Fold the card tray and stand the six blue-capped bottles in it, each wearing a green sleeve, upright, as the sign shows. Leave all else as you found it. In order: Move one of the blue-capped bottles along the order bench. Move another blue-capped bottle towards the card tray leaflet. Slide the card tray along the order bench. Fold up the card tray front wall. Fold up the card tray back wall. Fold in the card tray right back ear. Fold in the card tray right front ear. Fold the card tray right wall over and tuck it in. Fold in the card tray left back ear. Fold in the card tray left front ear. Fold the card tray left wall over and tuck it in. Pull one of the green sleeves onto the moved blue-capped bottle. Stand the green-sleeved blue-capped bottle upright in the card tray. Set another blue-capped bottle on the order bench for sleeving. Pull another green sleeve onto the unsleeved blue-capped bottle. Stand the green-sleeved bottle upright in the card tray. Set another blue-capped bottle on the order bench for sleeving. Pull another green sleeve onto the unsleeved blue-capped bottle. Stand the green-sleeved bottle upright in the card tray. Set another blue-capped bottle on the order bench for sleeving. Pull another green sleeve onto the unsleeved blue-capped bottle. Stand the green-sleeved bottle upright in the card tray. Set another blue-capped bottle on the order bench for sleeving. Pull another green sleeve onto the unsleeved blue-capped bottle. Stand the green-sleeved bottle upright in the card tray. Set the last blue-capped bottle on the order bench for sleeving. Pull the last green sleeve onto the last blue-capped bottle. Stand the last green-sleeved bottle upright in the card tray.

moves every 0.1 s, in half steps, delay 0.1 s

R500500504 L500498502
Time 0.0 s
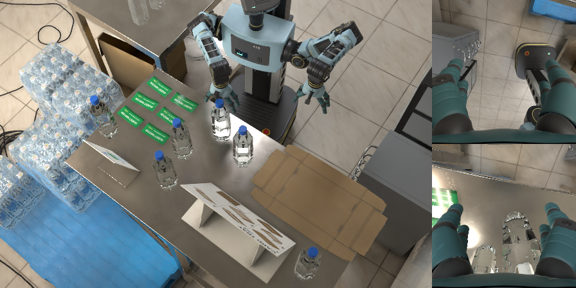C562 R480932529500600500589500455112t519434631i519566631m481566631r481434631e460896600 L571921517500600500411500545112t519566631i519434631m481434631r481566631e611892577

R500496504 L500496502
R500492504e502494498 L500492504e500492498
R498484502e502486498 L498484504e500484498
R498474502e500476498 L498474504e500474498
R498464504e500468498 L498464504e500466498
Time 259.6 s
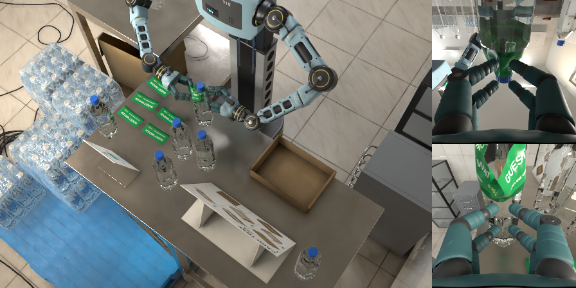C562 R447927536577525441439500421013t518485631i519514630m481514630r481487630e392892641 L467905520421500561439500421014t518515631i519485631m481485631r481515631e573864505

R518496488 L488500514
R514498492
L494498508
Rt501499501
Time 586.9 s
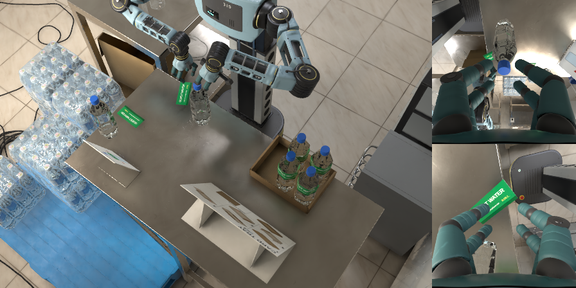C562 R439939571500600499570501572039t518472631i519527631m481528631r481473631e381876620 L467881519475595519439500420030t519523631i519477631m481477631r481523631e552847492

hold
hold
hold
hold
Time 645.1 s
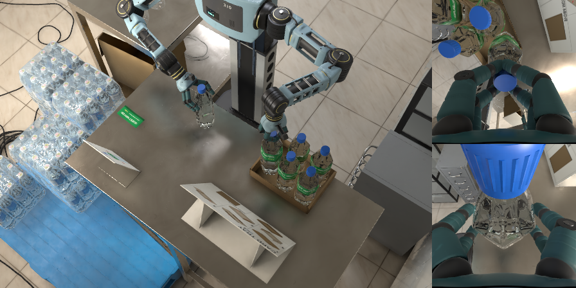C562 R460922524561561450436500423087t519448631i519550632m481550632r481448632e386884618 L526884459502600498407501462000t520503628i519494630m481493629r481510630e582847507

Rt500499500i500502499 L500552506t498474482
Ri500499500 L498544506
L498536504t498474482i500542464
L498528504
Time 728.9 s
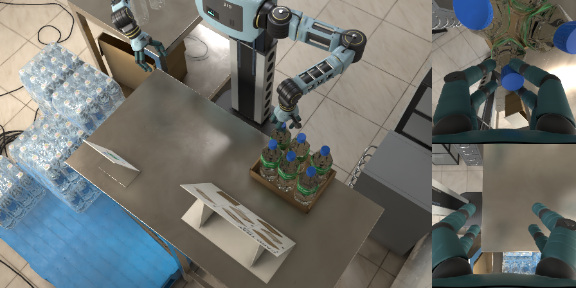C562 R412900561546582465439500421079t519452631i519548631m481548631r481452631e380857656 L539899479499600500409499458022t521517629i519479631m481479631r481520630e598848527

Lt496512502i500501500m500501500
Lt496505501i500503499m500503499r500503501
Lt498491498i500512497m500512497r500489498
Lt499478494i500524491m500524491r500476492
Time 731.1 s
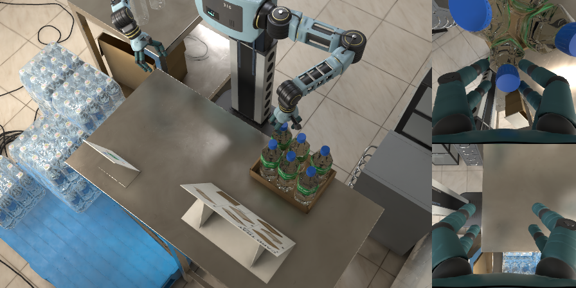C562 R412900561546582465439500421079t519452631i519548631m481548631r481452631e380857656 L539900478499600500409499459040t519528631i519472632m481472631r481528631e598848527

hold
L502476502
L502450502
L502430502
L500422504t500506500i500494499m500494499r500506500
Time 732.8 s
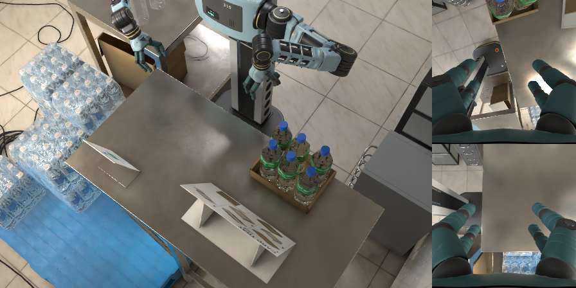C562 R412900561546582465439500421079t519452631i519548631m481548631r481452631e380857656 L515868503500600499420500440079t519548631i519452631m481452631r481547631e586845511

L434476578502484500500
L444482568502488500500
L462488548502492500500
hold
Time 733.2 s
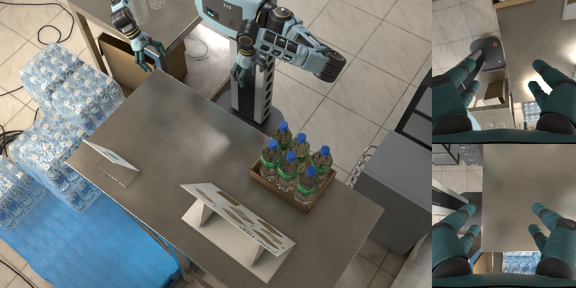C562 R412900561546582465439500421079t519452631i519548631m481548631r481452631e380857656 L505864515501600499425500434079t519548631i519452631m481452631r481547631e574840502

hold
hold
hold
hold
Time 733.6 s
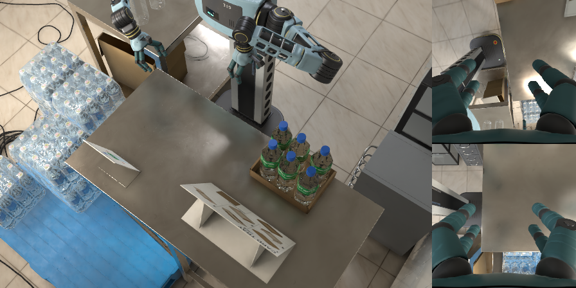C562 R412900561546582465439500421079t519452631i519548631m481548631r481452631e380857656 L503864517501600500426501433079t519548631i519452631m481452631r481547631e571839500

hold
hold
hold
hold
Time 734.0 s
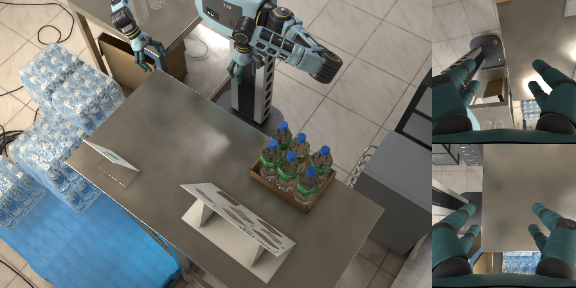C562 R412900561546582465439500421079t519452631i519548631m481548631r481452631e380857656 L503864517501600500426501433079t519548631i519452631m481452631r481547631e571839500

hold
hold
hold
hold
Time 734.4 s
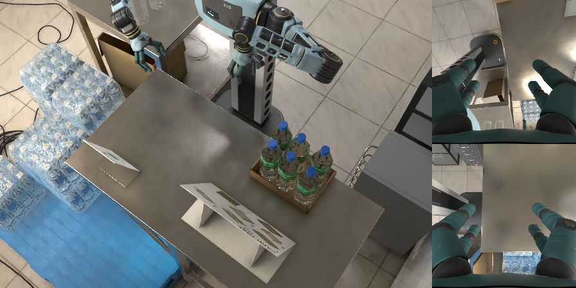C562 R412900561546582465439500421079t519452631i519548631m481548631r481452631e380857656 L503864517501600500426501433079t519548631i519452631m481452631r481547631e571839500

done
